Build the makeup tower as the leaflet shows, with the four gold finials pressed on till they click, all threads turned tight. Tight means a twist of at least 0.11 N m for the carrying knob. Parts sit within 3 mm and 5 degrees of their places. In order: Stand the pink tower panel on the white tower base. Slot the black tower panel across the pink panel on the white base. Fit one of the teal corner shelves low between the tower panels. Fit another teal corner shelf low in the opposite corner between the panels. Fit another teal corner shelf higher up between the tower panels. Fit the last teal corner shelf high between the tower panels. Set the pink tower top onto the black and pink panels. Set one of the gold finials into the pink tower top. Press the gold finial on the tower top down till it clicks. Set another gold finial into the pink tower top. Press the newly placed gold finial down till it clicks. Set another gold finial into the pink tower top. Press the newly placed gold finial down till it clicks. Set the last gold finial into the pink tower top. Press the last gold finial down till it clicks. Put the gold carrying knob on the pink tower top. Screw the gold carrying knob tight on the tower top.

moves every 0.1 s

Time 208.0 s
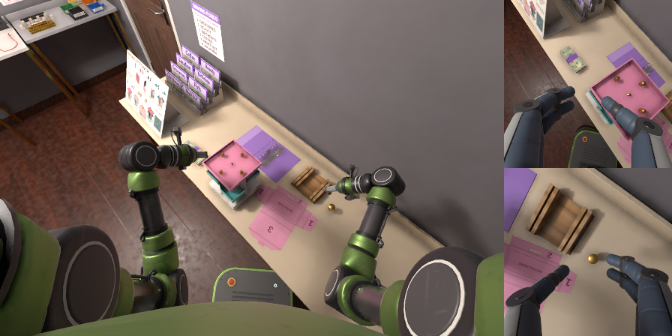C560 R591706340502599517599500487054t500464645i512535647m488535646e564654254 L448657357499582557600498506039t500529646i512473647m488473647e448655252

R505554493481499502500 L458483498519505503500
R503535494488499501500 L475489498512503502500
L487495499
R500505498
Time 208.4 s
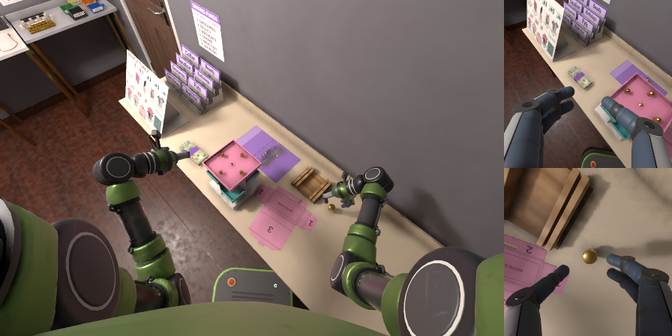C560 R592721338500600500599500488054t500464645i512535647m488535646e568653261 L437652357500571570600500501039t500529646i512472647m488472647e450655249

hold
hold
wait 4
R501500500
hold
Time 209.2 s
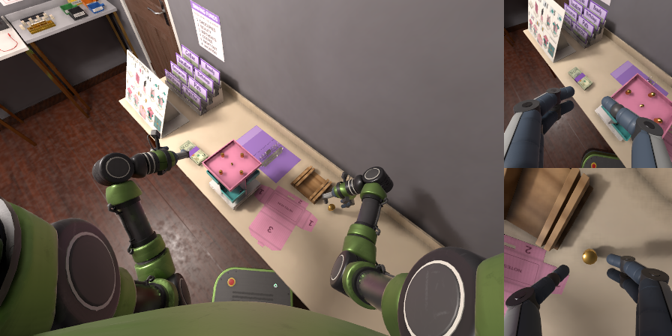C560 R592721338500600500599500488054t500464645i512535647m488535646e568653261 L437652357499571571600500501039t500529646i512472647m488472647e450655249

hold
hold
hold
R500508498t500502500i500498500m500498500
R500517498t500506499i500495499m500495499
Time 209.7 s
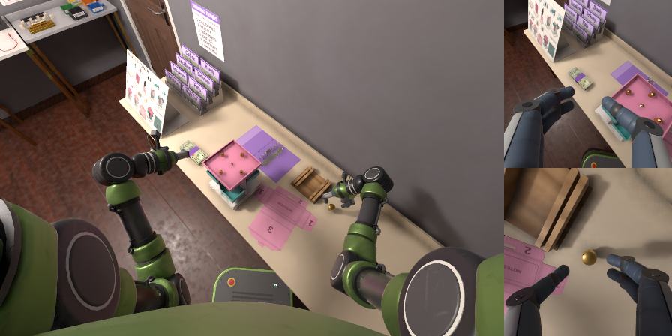C560 R593722338500600500599500488054t500464645i512535647m488535646e568653262 L437652357499571571600500501039t500529646i512472647m488472647e450655249

R501525497t500502500i500498500m500499500
R501527498t500506499i500495499m500496499
R501525497t500501500i500499500m500499500
R500520498t500506500i500495500m500495500
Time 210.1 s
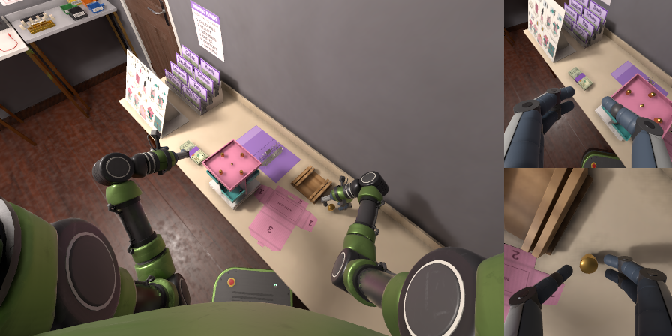C560 R593730338500600500599500488044t500469645i512531646m488531646e569652263 L437652357499571571600500501039t500529646i512472647m488472647e450655249

R500513498t500498501i500500501m500500501
Rt500498501
Ri500502500
Rt500504500i500496500m500496500
